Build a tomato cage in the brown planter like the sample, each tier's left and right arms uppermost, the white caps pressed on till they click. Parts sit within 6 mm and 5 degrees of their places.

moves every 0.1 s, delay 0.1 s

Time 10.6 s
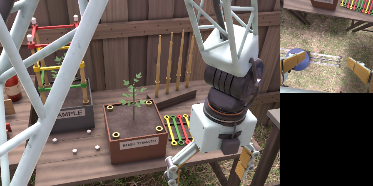C536 R549657368500600500597500523176e500478316

hold
B500498502
B500494506
B500487512
B500480518
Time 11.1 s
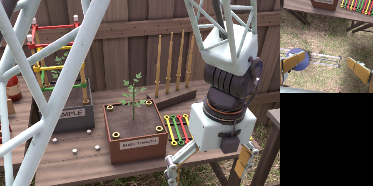C536 R549657369500600500597500524176e500478317

B499473525
B498466531
B498460536
B496455540
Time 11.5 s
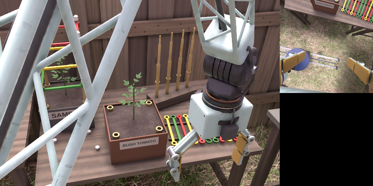C536 R551657380500600500595500532176e505478324

B494450545
B492444550
B489440554
B486437557
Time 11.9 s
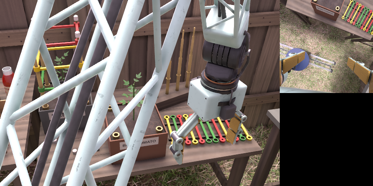C536 R553657398501600500590500544176e515478335

B483435560
B479433563
B475432564
B472433565
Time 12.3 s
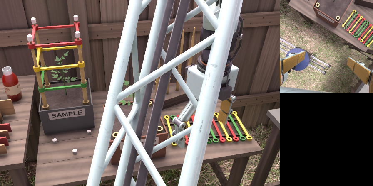C536 R554657418501600500579500562176e530478351

B469434566
B466436565
B463440564
B462444564
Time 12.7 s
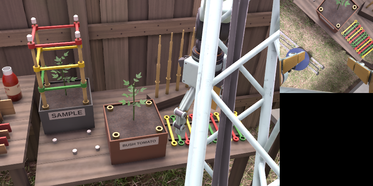C536 R552657432501600500565500576176e542478361

B462448562
B461452559
B461458555
B463463552
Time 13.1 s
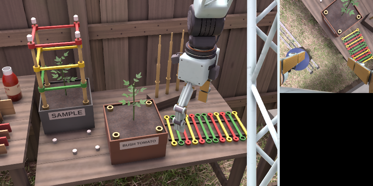C536 R548657437501600500551500586176e551478366

B466467548
B469472543
B472477539
B476482534
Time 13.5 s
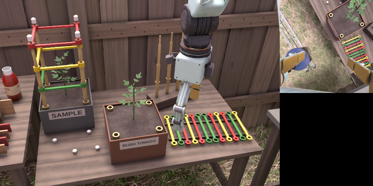C536 R544657438501600500540500591176e555478368

B479486528
B484489522
B489492516
B493496509
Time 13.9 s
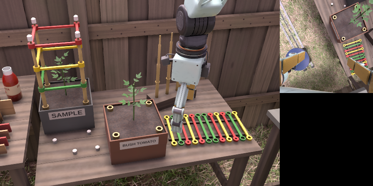C536 R541657438500600500533500594176e558478368

hold
hold
hold
hold
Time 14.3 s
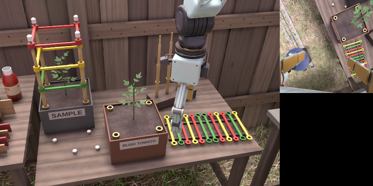C536 R541657437500600500532500595176e558478368

hold
R500500502500500500460
R498497512501503501460
R496495525502506501460
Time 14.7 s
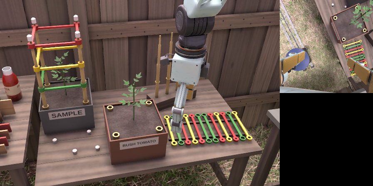C536 R541657438500600500533500595172e558478368

R495492538502509502460
R493491547503511503460
R493490552504512503460
R492489553504512503460
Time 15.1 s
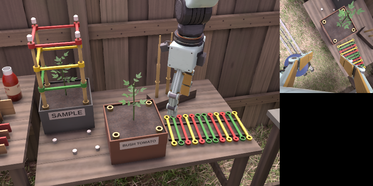C536 R539652458497600504548498588108e559483375

R492490554505512504460
R492490554505512504460
R492489553505512504460
R492489553506512503500
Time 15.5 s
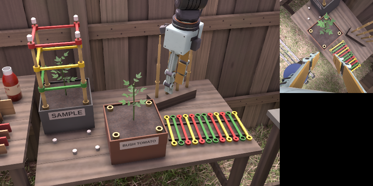C536 R537648478494600508561497579058e560488381

R492490552506512503500
R492489553506512504500
R492490554506512504500
R492489554506512504500
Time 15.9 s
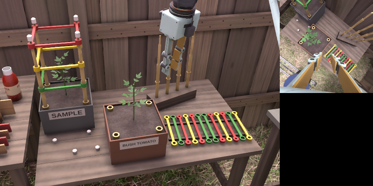C536 R535644500492599514574496567040e560495390

R492490553506513503500
R493490554506513503500
R492489554506512504500
R492490553506512504500
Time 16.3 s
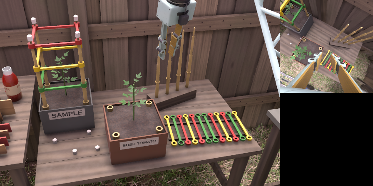C536 R533639523492598520586496552040e559505399

R492490553506512503500
R492490554506512503500
R492490554506513503500
R492490552507512504500
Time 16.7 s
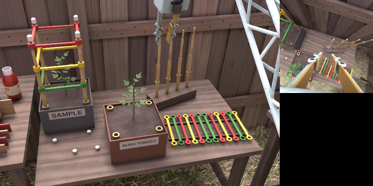C536 R531634546492596526594498535040e558519410

R492491547507511503500
R494493540506509503500
R495495530505506502500
R497497520504504501500
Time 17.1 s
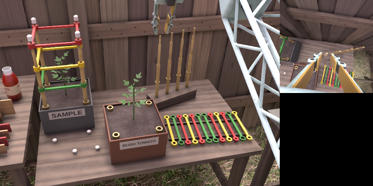C536 R529631564493594532598500521040e556536420

R498498510
R499500504
hold
hold
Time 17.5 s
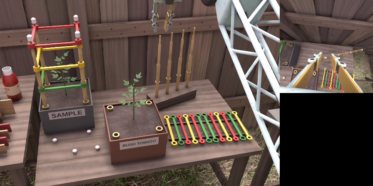C536 R528630568494594534598500518040e555542423

R500512501
R500525501501501501500
R499539501
R500543500
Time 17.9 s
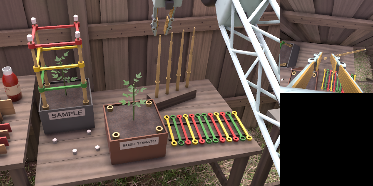C536 R528637568493593535598500517040e555542423

R500546501
R500548500
R500543499
R500537500
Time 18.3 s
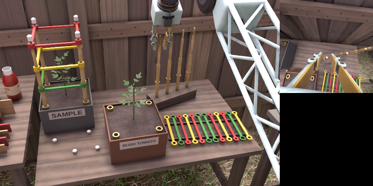C536 R528657568493593535598500517040e555547425

R500527500
R500518500
R500508500
R500502500
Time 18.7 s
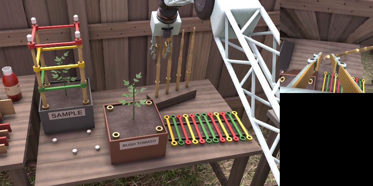C536 R528667568493593536598500518040e554552427

hold
hold
R500500500500500500460
hold
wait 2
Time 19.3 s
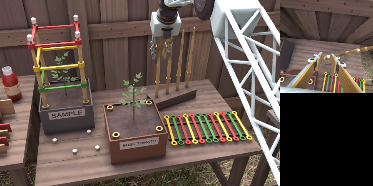C536 R528667568493593536598500518037e554552427

hold
hold
hold
hold
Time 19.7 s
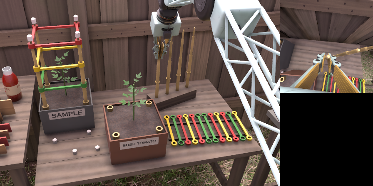C536 R528667568493593536598500518011e554552427

R500497500
R500486500
R500473500
R500461499
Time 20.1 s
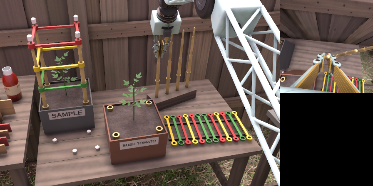C536 R528664568493593536598500518011e554551427

R498458498
R491462491500499500500
R483470481500498500500
R473477471500497499500
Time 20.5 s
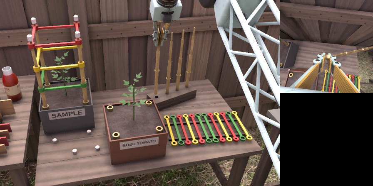C536 R526648566493593536598501519011e554543423

R467477464499496499500
R463475462498495499500
R464476463498495500500
R464476463498496500500
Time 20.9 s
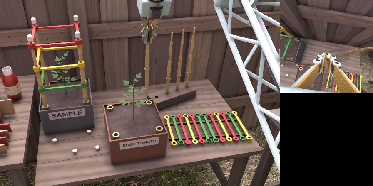C536 R509636550491593537597499525011e546523410

R465477462498496500500
R465479461498495500500
R465482459498495500500
R465484457498496500500
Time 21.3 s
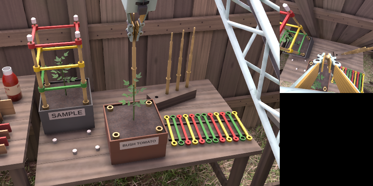C536 R495628536489593536595499531011e541513401

R466488457498496500500
R467490455498496500500
R469492453498496500500
R473495451498496500500
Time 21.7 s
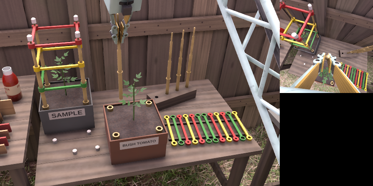C536 R480623518487593535593499536011e535502389

R478497449499496500500
R489497446498496500500
R499496444498496500500
R510496446497496500500
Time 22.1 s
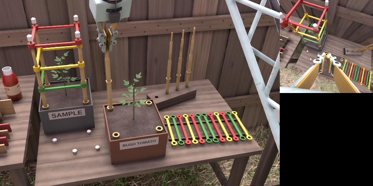C536 R471622496485592536591499541011e532490375

R517496448497496500500
R519496454497496499500
R518497461497497499500
R514499473497498498500
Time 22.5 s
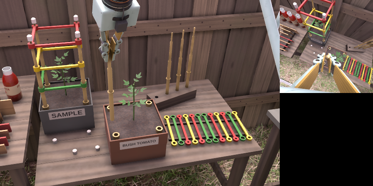C536 R477620474482592535589500546011e538478360

R510499483
R505499493
hold
R500501501499500500500
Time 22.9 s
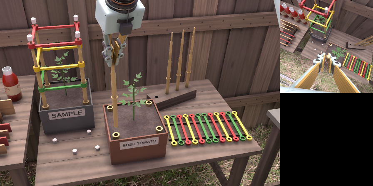C536 R480619467483593533588499547011e540474354

hold
hold
R500503500
R500508501
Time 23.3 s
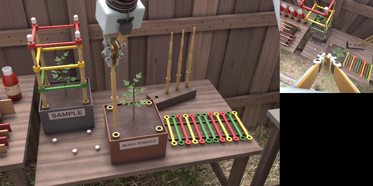C536 R480620467483593532588500547011e540474355

R500513501
R500515500501500501500
R500515500
R500513499
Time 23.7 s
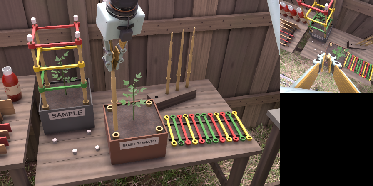C536 R480626467482593533588500547011e539475357

R500511500
R500508500
R500506500
R500504500
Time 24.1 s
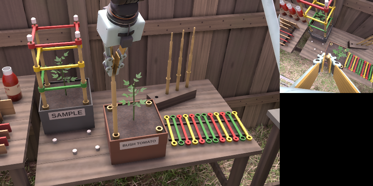C536 R480630468482593533588500547011e538477359

R500504500
R500505500
R500506499
R500507500
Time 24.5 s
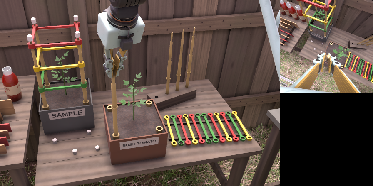C536 R480632468482593533588500547011e538478360

R500505500
hold
hold
R500516500
